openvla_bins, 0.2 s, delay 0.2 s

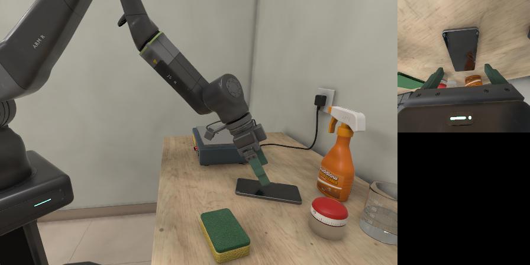R 169 96 534, 48 87 14, 26 -29 92, 100. Camera 318, 0 -95 -30

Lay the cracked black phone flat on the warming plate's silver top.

131 140 131 128 128 128 231
